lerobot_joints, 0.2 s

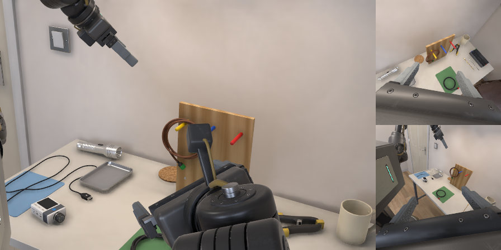R joints 78 43 -32 128 -60 28 -99, 394 -86 451, -7 94 -34, 92 20 35, 110. L joints 27 128 12 132 -68 16 -31, 382 486 477, 68 17 -72, 17 -98 -7, 91. Torso joints 714. Camera 269 -623 791, 22 89 -41, 97 -22 4
{"right_j1.pos": 78.3, "right_j2.pos": 43.5, "right_j3.pos": -31.8, "right_j4.pos": 127.6, "right_j5.pos": -59.7, "right_j6.pos": 28.3, "right_j7.pos": -98.7, "right_grip.pos": 100, "left_j1.pos": 27.1, "left_j2.pos": 127.5, "left_j3.pos": 12.1, "left_j4.pos": 131.7, "left_j5.pos": -67.9, "left_j6.pos": 16.0, "left_j7.pos": -31.2, "left_grip.pos": 83, "t1.pos": 713.7}

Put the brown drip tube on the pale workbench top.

{"right_j1.pos": 78.3, "right_j2.pos": 43.4, "right_j3.pos": -31.9, "right_j4.pos": 127.4, "right_j5.pos": -59.8, "right_j6.pos": 28.3, "right_j7.pos": -98.9, "right_grip.pos": 100, "left_j1.pos": 22.5, "left_j2.pos": 125.8, "left_j3.pos": 10.3, "left_j4.pos": 132.5, "left_j5.pos": -67.3, "left_j6.pos": 10.3, "left_j7.pos": -33.8, "left_grip.pos": 68, "t1.pos": 713.7}
